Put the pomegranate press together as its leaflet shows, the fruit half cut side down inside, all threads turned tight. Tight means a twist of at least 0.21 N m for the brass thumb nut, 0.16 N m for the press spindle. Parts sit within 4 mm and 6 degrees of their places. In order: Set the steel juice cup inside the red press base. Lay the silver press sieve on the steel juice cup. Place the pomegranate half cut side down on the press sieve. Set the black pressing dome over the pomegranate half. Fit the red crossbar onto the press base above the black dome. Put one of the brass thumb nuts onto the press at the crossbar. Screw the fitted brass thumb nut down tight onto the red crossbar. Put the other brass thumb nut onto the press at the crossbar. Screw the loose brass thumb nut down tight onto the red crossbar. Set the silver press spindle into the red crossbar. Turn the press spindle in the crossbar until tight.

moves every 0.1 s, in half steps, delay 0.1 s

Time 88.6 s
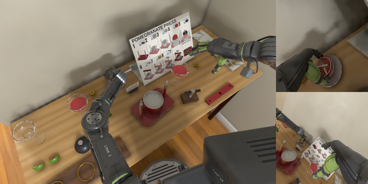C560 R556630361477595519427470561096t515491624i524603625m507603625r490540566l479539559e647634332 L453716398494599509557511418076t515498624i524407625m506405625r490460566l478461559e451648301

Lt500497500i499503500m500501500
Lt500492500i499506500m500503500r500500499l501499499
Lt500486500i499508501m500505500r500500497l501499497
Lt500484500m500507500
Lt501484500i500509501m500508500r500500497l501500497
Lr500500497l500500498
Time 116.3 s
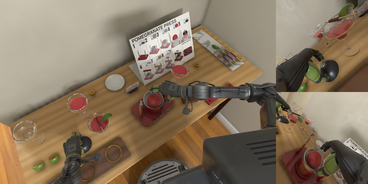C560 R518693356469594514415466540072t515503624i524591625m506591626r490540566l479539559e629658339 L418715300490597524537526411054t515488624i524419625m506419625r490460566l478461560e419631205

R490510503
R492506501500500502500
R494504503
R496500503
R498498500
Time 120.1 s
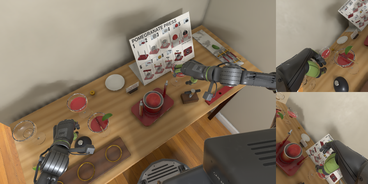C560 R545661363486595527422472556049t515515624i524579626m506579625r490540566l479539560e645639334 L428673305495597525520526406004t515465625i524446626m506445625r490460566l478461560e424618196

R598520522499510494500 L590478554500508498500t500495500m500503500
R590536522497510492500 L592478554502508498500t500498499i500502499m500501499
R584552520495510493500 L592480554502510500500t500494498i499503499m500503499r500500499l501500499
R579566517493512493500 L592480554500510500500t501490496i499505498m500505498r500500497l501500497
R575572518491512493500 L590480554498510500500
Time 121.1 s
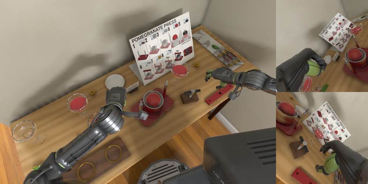C560 R591690374503598518433488573049t515515624i524579626m506579625r490540566l479539560e668633305 L476662335500597526500526403000t515459624i523450625m507450625r490460561l479461555e418649256

R569574516491510493500 L590480550500518500500l500499500
R562566513493510493500 L588480550502516498500
R552554509495510495500 L586482548502516498500
R537538505495506497500 L575498542502516500500
R523524503497504496500 L559520532502512500500
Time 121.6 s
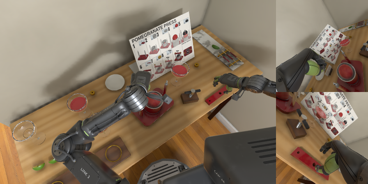C560 R609709378510599510440498580049t515515624i524579626m506579625r490540566l479539560e668634304 L501657350504597525485526405000t515459624i523450625m507450625r490459560l478460555e432649283

R510510501 L537546521500508500500e523520517
L520568511
R497496496500500500500 L507580503502502500500
L502580498
R498496498 L497564496
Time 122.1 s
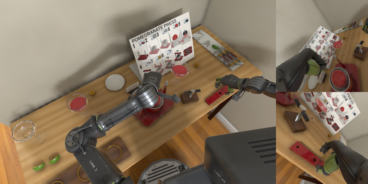C560 R613713378511599508441500581049t515515624i524579626m506579625r490540566l479539560e668634304 L511671356506597525478526406000t515459624i523450625m507450625r490459560l478460555e438656287

L497546496
L497526496
L500512498
hold
hold
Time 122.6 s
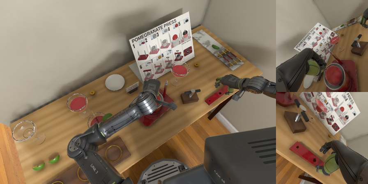C560 R613713378511599508441500581049t515515624i524579626m506579625r490540566l479539560e668635304 L511682356506597525478526406000t515459624i523450625m507450625r490459560l478460555e438663283

hold
hold
L497498496
R495498497 L497496494
hold
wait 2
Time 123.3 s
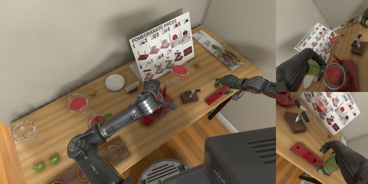C560 R612713378511599508441500581049t515515624i524579626m506579625r490540566l479539560e668635304 L511682355506597525478526406000t515459624i523450625m507450625r490459560l478460555e438663283

L497472496t500498499i500500499m500499500
L495446495t500510501i502489502m501488502r500500502l500500502
R499496496 L484432488500496500500t500523501i503474502m501475501r500499503
L469432480500494500500t500528500i500472500m499474500r500500504e480458499
L449440467502490502500m499480499r500500502l500500502
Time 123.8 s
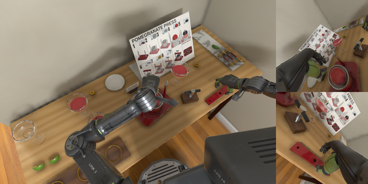C560 R612713378511599508441500581049t515515624i524579626m506579625r490540566l479539560e668635304 L509671354505597526480526406025t515473625i526433627m508433626r490459563l478460557e437659285

L431450455502486502500i498491498m499490499r500500502
L420460447500484502500r500500502
L413466446503482504500
L412470446503482504500r500501501l500501501
L411472444501482504500
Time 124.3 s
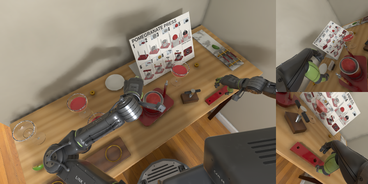C560 R612713378511599508441500581049t515515624i524579626m506579625r490540566l479539560e668634304 L488660342499596528493528404054t515488624i524419625m507419625r490459566l478460558e425651273

L411474444501482504500l501501501e457470411
L411478444502482502500e464466400
L413492446502482502500
L416510447500484500500
L416528449500484500500
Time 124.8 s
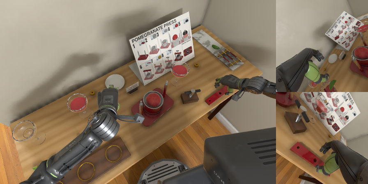C560 R612713378511599508441500581049t515515624i524579626m506579625r490540566l479539560e668635304 L465656327492595529508530405054t515488624i524419625m507419625r490460566l479461559e415643247

L418544451500484498500
L421554453498486498500
L421556453498486498500
L420556451500486498500
L422556450500486498500
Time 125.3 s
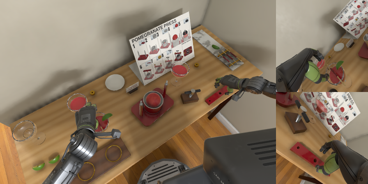C560 R612713378511599508441500581049t515515624i524579626m506579625r490540566l479539560e668635304 L443669315491596527522528407054t515488624i524419625m507419625r490460566l479461559e416632213

L423558452499486496500
L423560454497486496500
L432564459498486498500
L443566466500488498500
L460570475
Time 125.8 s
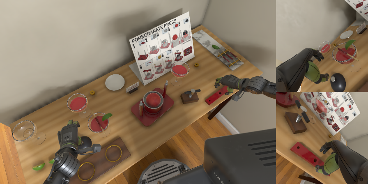C560 R612713378511599508441500581049t515515624i524579626m506579625r490540566l479539560e668635304 L423686303490596524535526410054t515488624i524419625m507419625r490460566l479461559e423619199

L475568483500496500500
L489558493
L498542498
L500526500498500500500
L502512500
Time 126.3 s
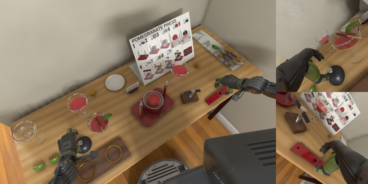C560 R612713378511599508441500581049t515515624i524579626m506579625r490540566l479539560e668635304 L418702300490597524537526411054t515488624i524419625m507419625r490460566l479461559e421623200

L502504498
hold
L500498500
hold
L500500500
L500510500
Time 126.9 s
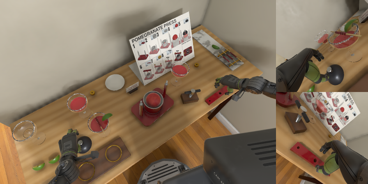C560 R612713378511599508441500581049t515515624i524579626m506579625r490540566l479539560e668635304 L418703300490597524537526411054t515488624i524419625m507419625r490460566l479461559e421624201

L502522500
L502534498
L500540498
L500538500
L500532498
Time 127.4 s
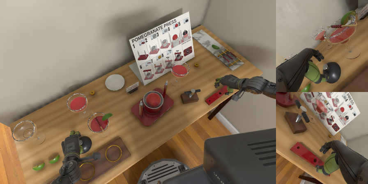C560 R612713378511599508441500581049t515515624i524579626m506579625r490540566l479539560e668635304 L419711300490597524537526411054t515488624i524419625m507419625r490460566l479461559e419628204

L502520498
L500510498
hold
hold
L502498500
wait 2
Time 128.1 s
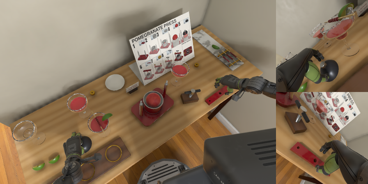C560 R612713378511599508441500581049t515515624i524579626m506579625r490540566l479539560e668635304 L419715300490597524537526411054t515488624i524419625m507419625r490460566l479461559e418630206

hold
hold
L502500502
hold
L500498500
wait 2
Lt500495500i500505500m500505500
hold
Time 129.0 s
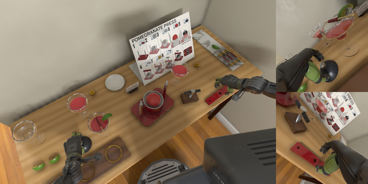C560 R612713378511599508441500581049t515515624i524579626m506579625r490540566l479539560e668635304 L419715300490597524537526411054t515488624i524419625m507419625r490460566l479461559e418630206

Lt500495500i500505500m500505500
Lt500496500i500505500m500505500
Lt500496500i500505500m500505500
Li500505500m500505500
Lt500496500i500505500m500505500
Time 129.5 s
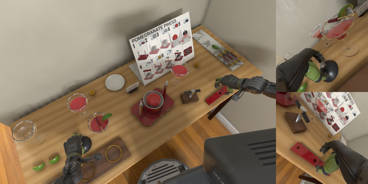C560 R612713378511599508441500581049t515515624i524579626m506579625r490540566l479539560e668635304 L419715300490597524537526411039t515481624i524427625m506427625r490460566l479461559e418630206

Li500505500m500505500
Lt499496500i500505500m500505500
Lt499496500i500505500m500502500
Lt500496500i500505500m500499500
Lt500496500i500505500
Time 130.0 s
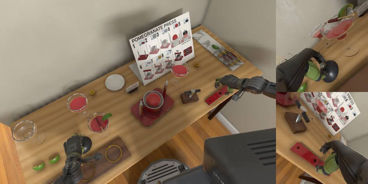C560 R612713378511599508441500581049t515515624i524579626m506579625r490540566l479539560e668635304 L419715300490597524537526411027t515476624i524434625m506433625r490460566l479461559e418630206

Lt500496500i499500500
Lt500495500i500499500
Lt500495500
Lt500495500
Lt500495500
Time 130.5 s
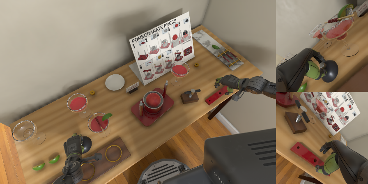C560 R612713378511599508441500581049t515515624i524579626m506579625r490540566l479539560e668635304 L419715300490597524537526411024t515471625i524434626m506431626r490460566l479461559e418630206

Lt500494500
Lt500494500
Lt500493499
Lt500492499
Lt500492499
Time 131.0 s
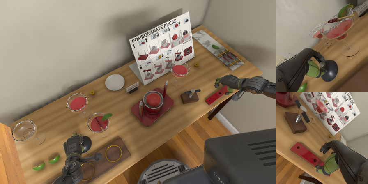C560 R612713378511599508441500581049t515515624i524579626m506579625r490540566l479539560e668635304 L419715300490597523537525411021t514467625i524433626m506429626r490460566l479461559e418630206

hold
Lt501493499
Lt501495498i499505499m500504499
Lt502490497i499508498m500507498r500500498l500500498
Lt502485494i498511497m500510496r500500497
Lt502484494i498511497l501500497
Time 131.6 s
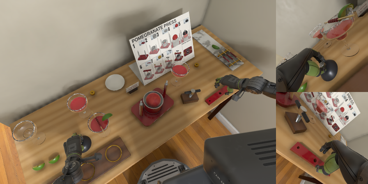C560 R612713378511599508441500581049t515515624i524579626m506579625r490540566l479539560e668635304 L419715300490597523537525411018t515463625i524433626m506428626r490460566l479461559e418630206

Lr500500497
Lt501487496i498509498r500500497l501499498
Lt501486495i498510497l500500498
L500496498r500500497l500500498
L500488498l500500498
L500478500t502487496i499508498m500508498r500500497l500499498
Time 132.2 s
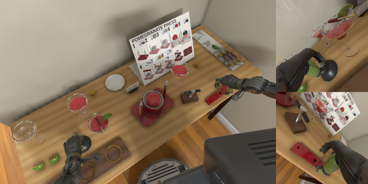C560 R612713378511599508441500581049t515515624i524579626m506579625r490540566l479539560e668635304 L419715300490597523537525411016t514463624i524434626m506429625r491460561l479461555e418630206

L500458502502502502500t502488496i499506498m500506498l500499498
L500436500502504500500i499506499m500506499r499499498
L502416498502508500500t502486496l500499499
L502402498500510500500t501486495i499505499m499507498l500499499e523454462
L502394500500512500500t501485495i499506498m499509497r500499499
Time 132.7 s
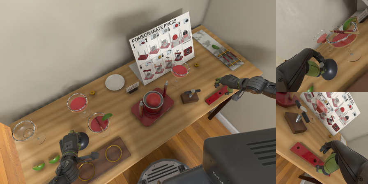C560 R612713378511599508441500581049t515515624i524579626m506579625r490540566l479539560e668635304 L419702300491597524535526410014t515463624i524436626m507429626r490459557l479459552e421624201

L505394503502514500500
L518406510500514500500r500499499
L535420519500512500500r500498499
L553440531502512500500
L571458542502510500500
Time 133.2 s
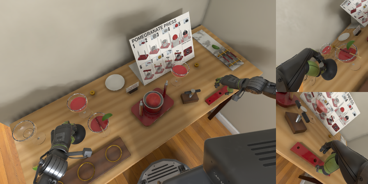C560 R612713378511599509441500581049t515515624i524579626m506579625r490540566l479539560e668635304 L423677302494597525524526406013t515462624i524437625m506429626r490458556l478459551e427609197

L584472551500508500500
L588478552500508498500
L588480552502508498500
L586480552502508500500
L586478550500510500500
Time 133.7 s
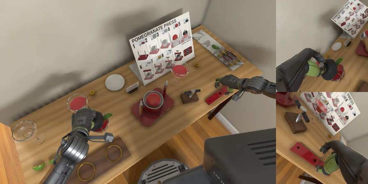C560 R612713378511599508441500581049t515515624i524579626m506579625r490540566l479539560e668635304 L445669315496597526515526405013t515462624i524437625m505429626r490457556l478459551e417628210

L590478550500510498500
L594480551500512500500e519582651
L594480553500514500500e528550643
L592478552500514500500
L592478550500516500500t500486495m501509497
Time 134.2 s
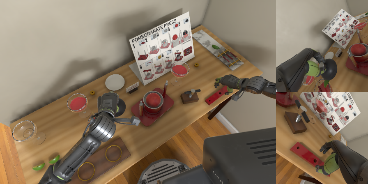C560 R612713378511599508441500581049t515515624i524579626m506579625r490540566l479539560e668635304 L469664330499597526505526404013t515462624i524437625m505429626r490457556l478459551e418658248

L592478550500518500500
L590478552502518500500
L588478550502518500500
L588480548502518500500
L581488545502516498500
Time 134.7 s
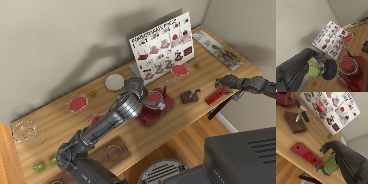C560 R612713378511599508441500581049t515515624i524579626m506579625r490540566l479539560e668635304 L494659345502597526490526404013t514462624i524437625m507429626r490457556l478459551e432660278

L568504539500514498500
L548528527500510500500
L531556516502506500500
L515574506
L504580499502502500500e498542472
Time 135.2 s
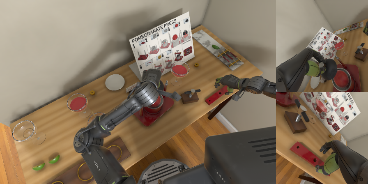C560 R612713378511599508441500581049t515515624i524579626m506579625r490540566l479539560e668635304 L511664355505597525479525406013t514462624i524437625m507429626r490457556l478459551e443662289

L500572498e494536471
L498556498e499528476
L497536496
L499518496
L499506496
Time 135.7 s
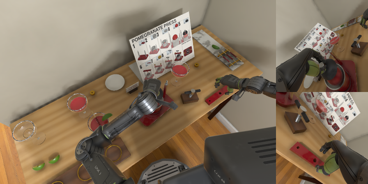C560 R612713378511599508441500581049t515515624i524579626m506579625r490540566l479539560e668634304 L511682355506597525478526406013t514462624i524437625m507429626r490457556l478459551e443671282

hold
hold
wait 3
L497496496
hold
L497496496t502486495i499504499
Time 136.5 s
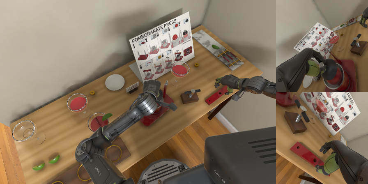C560 R612713378511599508441500581049t515515624i524579626m506579625r490540566l479539560e668634304 L511683355506597525478526406013t514462624i524437625m507429626r490457556l478459551e442672281

hold
hold
L499500496496500503500
L501502494491500507500
L503506492489500510500
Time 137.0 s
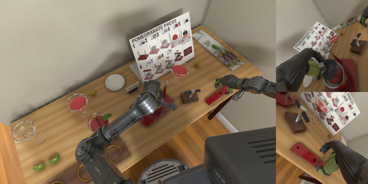C560 R612713378511599508441500581049t515515624i524579626m506579625r490540566l479539560e668634304 L511683355505597523478524405014t514462624i524437625m507429626r490457556l478459551e443672282

L503508492487500510500
L501512494489500510500
L501514494493500507500
L499514496497500505500
L497514496
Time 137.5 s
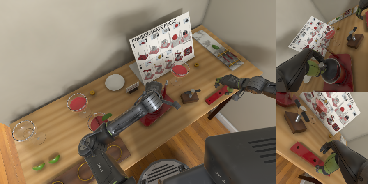C560 R612713378511599508441500581049t515515624i524579626m506579625r490540566l479539560e668634304 L512687353497599514476513404014t514462624i524437625m507429626r490457556l478459551e445670286

L499510496
L499504496
L500500498
hold
hold
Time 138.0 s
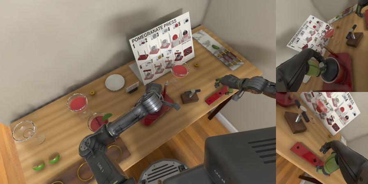C560 R612713378511599508441500581049t515515624i524579626m506579625r490540566l479539560e668634304 L512690353496599514476513404014t514462624i524437625m507429626r490457556l478459551e445671285

hold
R502500500 Lt501493498i499502500m500505499
R504502501 Lt499500500i500501500m500501500
R506502499 Lt500502500i500498500m500498500
R504500499 L497494496t500504500i500496500m500496500
R502498498500502500500 L497486496t501515499i500488499m500490499r500501502l500501501
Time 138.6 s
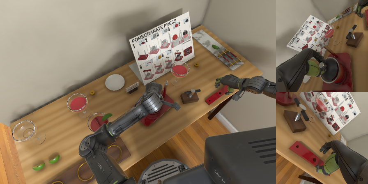C560 R613714379511599508441500581049t515515624i524579626m506579625r490540566l479539560e668635304 L512690353496599514476513404016t514464625i524437625m507428626r490457556l478459551e446671285

L498476498500498500500t501519499i500487500m500487499r500503503l501503503
L500456498500496498500t501515500i500492500m500494500r500502506l500502505
L498438498502494498500m500502500r500501504l500501503
R500498498 L490430499504490497500t500502500m500507500l500500502
L478432501508484497500r500500502l501500502
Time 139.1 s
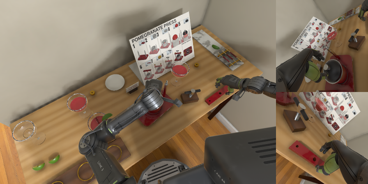C560 R614714379511599508442500581049t515515624i524579626m506579625r490540566l479539560e668634304 L511681353497599514479513403046t515483624i524424625m507418626r490460561l478461555e446668288

L456450506509476495500
L435474513509468495500r500500502e474490486
L414500520511464492500r500500502l500500502
L402518522515460492500r500500502
L396526523515458492500r500500502
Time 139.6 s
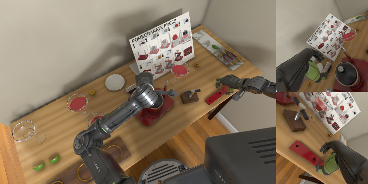C560 R614714379511599508442500581049t515515624i524579626m506579625r490540566l479539560e668635304 L498671357497598522504522403044t515483624i524424625m507423625r490460564l479461558e441664286

L396526525515460492500l500500501
L398530525511460492500
L400534522507458493500
L404540524503458493500e496510484
L408548523497460492500e501506494
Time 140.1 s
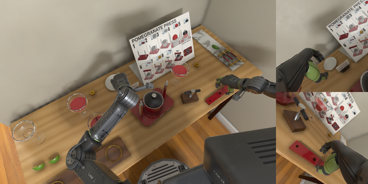C560 R614714379511599508442500581049t515515624i524579626m506579625r490540566l479539560e668635304 L470679365494595531542530414044t515483624i524424625m507423625r490460566l478461559e436670275

L410554523491460491500e509506507
L413560525486460490500e517506518
L417562524484460490500e520502525
L416562522482460490500
L416562522482460490500
